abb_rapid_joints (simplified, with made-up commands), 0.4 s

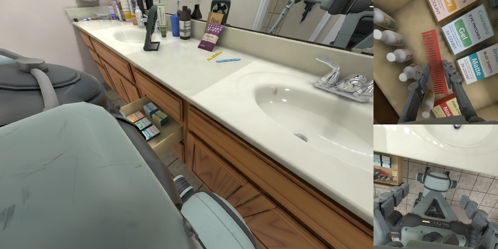R joints 145 15 -91 94 -36 98 -97, 329 46 1092, 0 0 -100, 0 -100 0, 116. L joints 73 116 -128 108 59 -34 87, 148 624 507, 5 20 -98, 97 -23 0, 32. Torso joints 234. Head 48 49. Camera 120 59 1091, 44 49 -75, 75 -66 0
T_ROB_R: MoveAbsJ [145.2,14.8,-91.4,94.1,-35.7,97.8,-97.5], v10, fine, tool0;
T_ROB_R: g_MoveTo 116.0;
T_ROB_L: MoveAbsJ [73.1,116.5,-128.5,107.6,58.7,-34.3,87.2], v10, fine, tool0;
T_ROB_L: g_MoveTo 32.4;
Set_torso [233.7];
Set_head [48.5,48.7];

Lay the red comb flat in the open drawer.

T_ROB_R: MoveAbsJ [145.1,14.7,-91.4,94.0,-35.7,97.8,-97.5], v10, fine, tool0;
T_ROB_L: MoveAbsJ [70.1,108.0,-133.9,102.7,52.0,-27.2,99.4], v100, fine, tool0;
T_ROB_L: g_MoveTo 47.4;
